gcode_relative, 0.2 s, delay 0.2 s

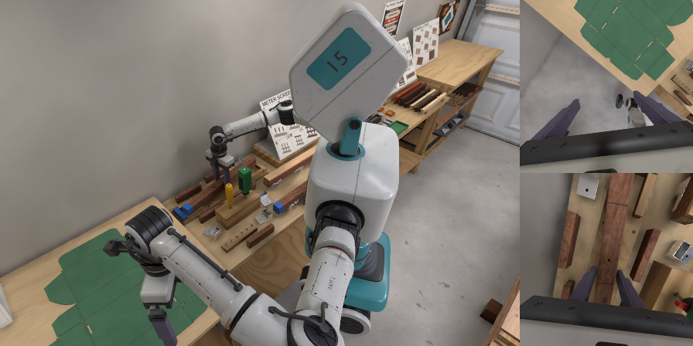R 574 -247 55, 0 0 -100, -94 35 0, 48. L 346 455 358, 0 0 -100, 33 -94 0, 128. Base. Camera 63 718 1020, 25 -72 -64, -95 -32 -1

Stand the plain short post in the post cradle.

T1 G91 G1 X0.3 Y-0.4 Z0.4 A0.0 B0.0 C0.0 S27.8
